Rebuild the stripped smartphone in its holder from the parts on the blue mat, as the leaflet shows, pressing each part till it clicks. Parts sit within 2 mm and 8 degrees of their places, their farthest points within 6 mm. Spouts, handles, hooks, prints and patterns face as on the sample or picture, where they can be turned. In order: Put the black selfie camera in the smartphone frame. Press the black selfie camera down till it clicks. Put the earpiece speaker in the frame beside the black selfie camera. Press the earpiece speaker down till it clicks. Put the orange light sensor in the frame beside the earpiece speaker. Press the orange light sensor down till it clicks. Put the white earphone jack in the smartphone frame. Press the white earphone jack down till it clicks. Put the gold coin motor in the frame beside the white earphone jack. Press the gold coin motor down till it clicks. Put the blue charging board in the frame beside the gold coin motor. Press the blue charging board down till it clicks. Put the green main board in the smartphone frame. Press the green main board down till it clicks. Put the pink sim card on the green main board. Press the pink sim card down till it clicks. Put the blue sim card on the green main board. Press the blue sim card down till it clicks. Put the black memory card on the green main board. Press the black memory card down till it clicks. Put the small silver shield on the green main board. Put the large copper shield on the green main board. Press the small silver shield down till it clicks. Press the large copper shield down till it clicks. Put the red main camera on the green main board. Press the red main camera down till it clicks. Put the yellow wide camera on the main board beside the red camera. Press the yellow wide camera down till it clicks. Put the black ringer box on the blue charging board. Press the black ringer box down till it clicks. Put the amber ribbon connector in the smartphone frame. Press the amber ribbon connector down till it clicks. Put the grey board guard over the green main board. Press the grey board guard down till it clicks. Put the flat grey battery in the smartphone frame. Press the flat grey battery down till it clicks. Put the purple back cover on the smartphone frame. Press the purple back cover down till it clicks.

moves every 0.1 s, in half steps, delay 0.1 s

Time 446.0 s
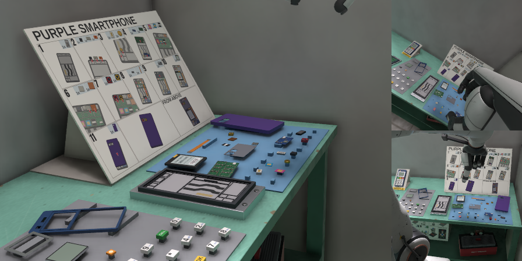C518 R549513449492599489410498544032t522528665i523601656m508562606r486557594l470555585e634434355

R562506576496498501500t501503493
R558506572496498498500t499501503i500496499m501500499r500500499l500500499
R551504562496498498500t500500501i500499500m501500500r501500500
R541504552497500500500t500502500i500497499m500500499r500500499
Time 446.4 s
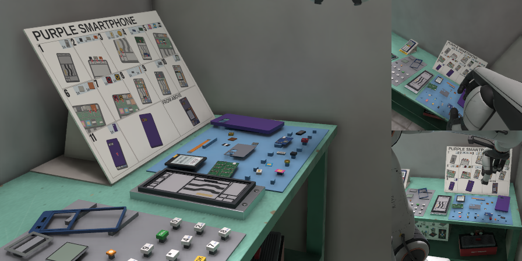C518 R563514466490598485409498542027t522532659i524598656m509562605r486557593l469555584e626432369

R533504540t501501496i500502501m500500501r500500501l501500500
R523502527
R515500516
R507498507i500501500
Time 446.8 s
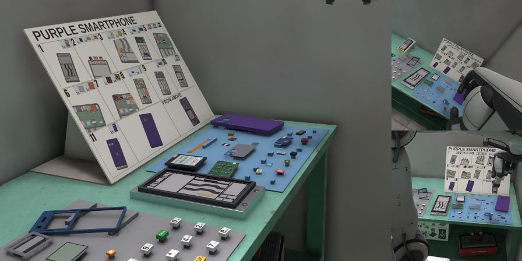C518 R569514473490598484409498542027t523533655i524600657m509562606r486557594l470555584e625432375

hold
R499500499500498500500
hold
R501500499500500500500
